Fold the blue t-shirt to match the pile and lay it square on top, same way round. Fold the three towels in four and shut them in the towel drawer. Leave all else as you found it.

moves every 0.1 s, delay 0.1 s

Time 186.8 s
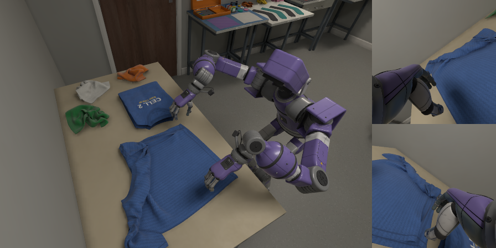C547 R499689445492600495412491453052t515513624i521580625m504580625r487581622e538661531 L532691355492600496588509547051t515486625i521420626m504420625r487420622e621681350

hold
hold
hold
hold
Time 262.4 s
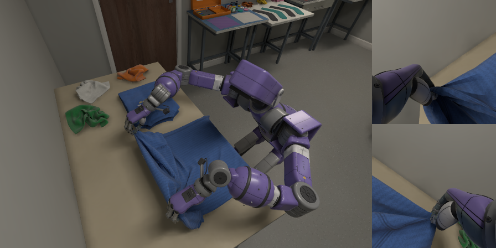C547 R441689415477597488415474454000t515546621i519558625m505559626r487553622e496669502 L491690322477597487585526546000t514454621i516439626m503443624r487447622e594671325

B511500500
B509500500
B507500500
B506500500
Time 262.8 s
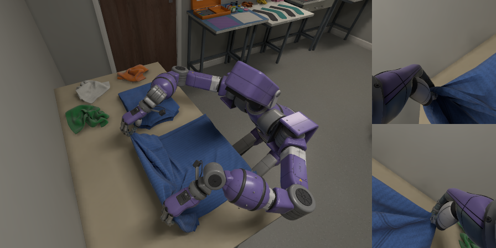C547 R437690413477597488415474454000t515546621i519558625m505559626r487553622e493669500 L487690319477597487585526546000t514454621i516439626m503443624r487447622e591671323

B504500500
hold
hold
hold
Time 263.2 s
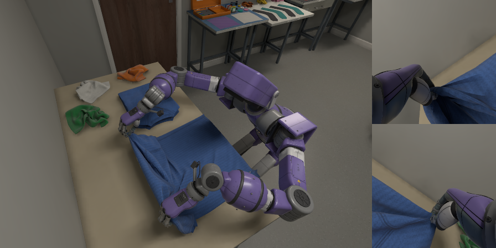C547 R436690412477597488415474454000t515546621i519558625m505559626r487553622e491669499 L486690319477597487585526546000t514454621i516439626m503443624r487447622e589671322

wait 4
R500500500
hold
hold
R499502499 L499502499
R497504498 L497504498
R495507498 L495507497500500499500
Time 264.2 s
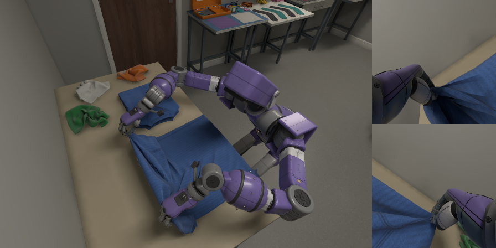C547 R436689412477597488415474454000t515546621i519558625m505559626r487553622e491669499 L486689319477597487585526546000t514454621i516439626m503443624r487447622e589671322

R493509497501500499500 L494509497
R492511496 L492511496501500499500
R491512495501500499500 L491513495
R491513495500500499500 L491513494501500499500
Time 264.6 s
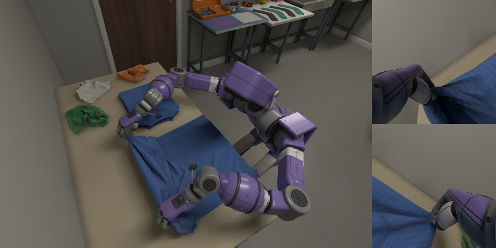C547 R433693411478597489415475454000t515546621i519558625m505559626r487553622e490670497 L484693317478597488585525546000t514454621i516439626m503443624r487447622e587672322

R491513495500500499500 L491512495
R491513496500500499500 L491512495501500499500
R491512495501500499500 L491513494
R490513495 L490513495
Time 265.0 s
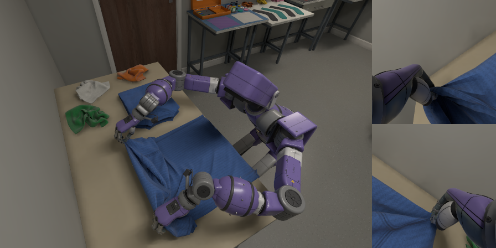C547 R430698408479597489415477453000t515546621i519558625m505559626r487553622e490672493 L480698315480597489586523546000t514454621i516439626m503443624r487447622e584674324

R491512495500500499500 L491512495500500499500
R492511496500500499500 L493511496
R494509497 L494509496
R495507498 L496507497500500500500
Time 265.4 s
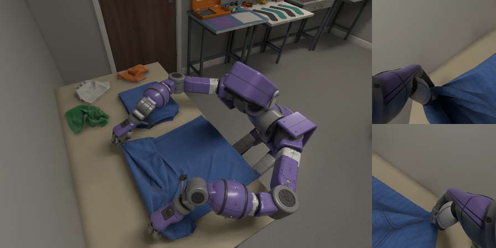C547 R426703407481598490414478453000t515546621i519558625m505559626r487553622e489674490 L476703314481598490586522547000t514454621i516439626m503443624r487447622e580676325

R497505498 L497504498
L498502499
hold
hold
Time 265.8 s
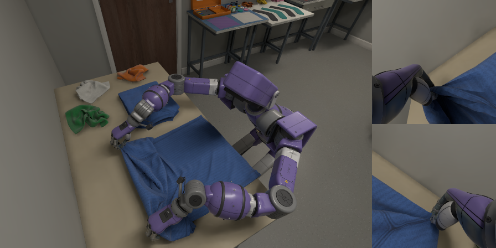C547 R425706406481598490414479453000t515546621i519558625m505559626r487553622e489675489 L475706313481598490586521546000t514454621i516439626m503443624r487447622e579677326

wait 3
R499500500 L499501499
R498501499 L497502498
R498503499 L494503497
R497505499 L492504496
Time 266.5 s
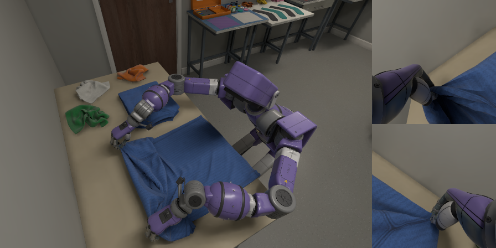C547 R424706406481598490414479453000t515546621i519558625m505559626r487553622e489675488 L474706312481598490586521546000t514454621i516439626m503443624r487447622e579677326

R497506499 L490506494
R496507498 L488508494
R496509497 L488508493500500500500
R497510497500500499500 L488508493
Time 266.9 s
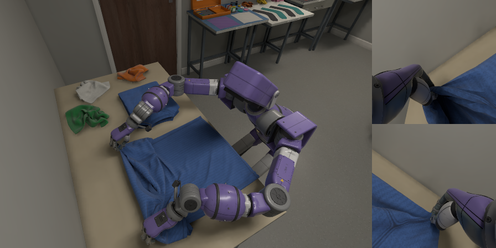C547 R423708405481598490414479453000t515546621i519558625m505559626r487553622e489676487 L471708310481598490586521546000t514454621i516439626m503443624r487447622e575678328

R497510498501500498500 L489508493501500499500
R497509498501500498500 L488510494501500498500
R496510499502501497500 L488510494501500497500
R497511499502501497500 L489511495501500497500
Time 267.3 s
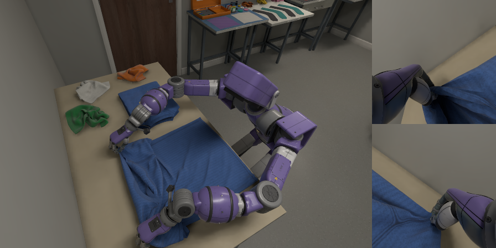C547 R422712404483598491414481453000t515546621i519558625m505559626r487553622e489677485 L465712308483598491586519547000t514454621i516439626m503443624r487447622e569679331

R497511499502500498500 L490509496501500497500
R498509499501500498500 L492508496501500498500
R498507499 L494506497501500499500
R499505499500500499500 L497505498
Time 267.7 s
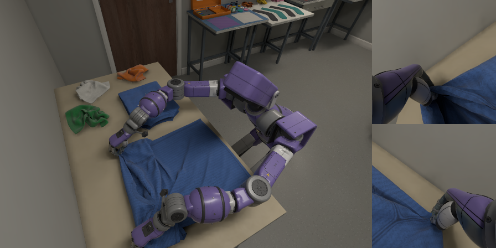C547 R421716404487599493413485453000t515546621i519558625m505559626r487553622e489679482 L461716306487599493587515546000t514454621i516439626m503443624r487447622e562679337

L498503499500499499500
hold
hold
hold
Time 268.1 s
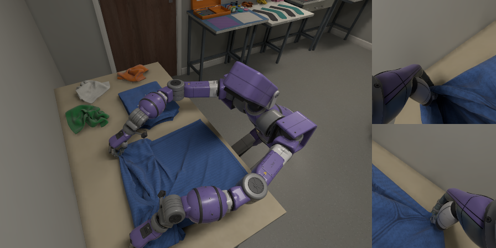C547 R420718403488599493413486453000t515546621i519558625m505559626r487553622e489679481 L460717305488599494587513547000t514454621i516439626m503443624r487447622e560679339

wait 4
Rt504523488i501480492m500488495 Lt505476487i504522491m501508496
Rt503521490i501482493m500489495 Lt504480490i504520493m501507497
Rt502519491i498483493m500490495 Lt502482492i501518493m501505498
Rt500508497i496490496m500493496r500502500 Lt498493497i497512496m501501500r500498500
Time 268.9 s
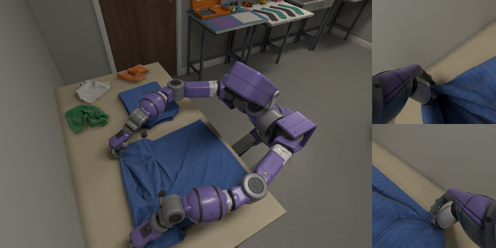C547 R420718403488599493413486453000t517546621i525557625m504559626r487553622e489679481 L461717305488599493587513547000t518453621i523440626m503446623r487447622e560679339

Rt499492502i498500499m500500498r500507500 Lt497508502i498503499m501495502r500493500
Rt499487503i500503500m500502499r500508500 Lt497513502i499500499m500494501r500492500
Rt499486503i500503500m500504501 Lt497514503i500499499m500494501
Rt500491502 L499499500
